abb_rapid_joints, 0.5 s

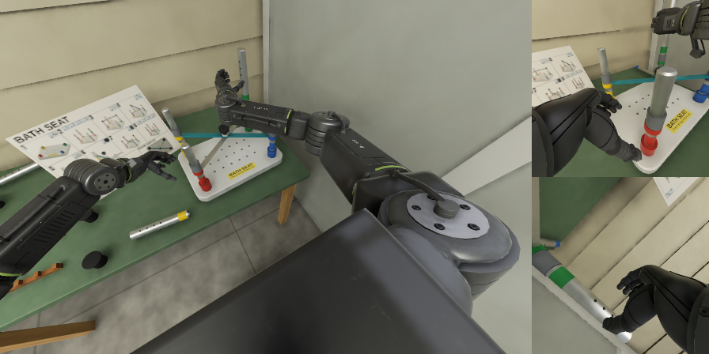R joints 67 28 -74 70 -20 -59 -1, 757 -261 310, 55 -84 1, 84 55 -6, 51, tips 13 7 104, 18 71 106, 3 71 106, -10 71 102, -23 73 91. L joints 59 42 -69 97 65 -42 53, 568 57 196, -11 -57 -81, -98 20 0, 71, tips 13 3 104, 17 -80 106, 4 -82 105, -10 -81 102, -23 -70 93. Torso joints 653. Base. Camera 117 -35 652, 49 -28 -82, -49 -87 0
T_ROB_R: MoveAbsJ [67.4,28.0,-74.1,69.7,-20.2,-59.2,-0.9], vmax, fine, tool0;
T_ROB_R: g_MoveTo 51.2;
T_ROB_R: Set_thumb [12.6,7.3,104.4];
T_ROB_R: Set_index [18.1,70.8,105.5];
T_ROB_R: Set_middle [3.0,71.3,105.5];
T_ROB_R: Set_ring [-10.0,71.2,101.7];
T_ROB_R: Set_little [-23.3,72.8,91.5];
T_ROB_L: MoveAbsJ [58.6,41.9,-68.7,97.4,65.0,-42.3,52.5], vmax, fine, tool0;
T_ROB_L: g_MoveTo 71.1;
T_ROB_L: Set_thumb [12.5,2.5,104.5];
T_ROB_L: Set_index [17.4,-80.3,105.7];
T_ROB_L: Set_middle [3.6,-82.1,105.4];
T_ROB_L: Set_ring [-10.5,-80.6,102.4];
T_ROB_L: Set_little [-22.8,-70.1,93.0];
Set_torso [653.5];
Set_base [0.0,0.0,0.0];

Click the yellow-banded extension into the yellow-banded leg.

T_ROB_R: MoveAbsJ [67.3,27.9,-74.1,69.6,-20.3,-59.2,-0.8], vmax, fine, tool0;
T_ROB_R: g_MoveTo 51.1;
T_ROB_R: Set_thumb [12.1,7.5,104.5];
T_ROB_R: Set_index [18.1,70.6,105.5];
T_ROB_R: Set_middle [3.0,72.3,105.5];
T_ROB_R: Set_little [-23.4,73.0,91.5];
T_ROB_L: MoveAbsJ [53.7,47.9,-75.4,104.0,41.8,-50.7,61.3], vmax, fine, tool0;
T_ROB_L: g_MoveTo 51.6;
T_ROB_L: Set_thumb [12.5,-7.9,104.6];
T_ROB_L: Set_index [17.3,-71.9,105.2];
T_ROB_L: Set_middle [3.6,-71.1,105.4];
T_ROB_L: Set_ring [-10.4,-70.2,102.3];
T_ROB_L: Set_little [-22.8,-70.7,91.7];
Set_torso [654.3];
Set_base [0.0,-0.1,0.0];
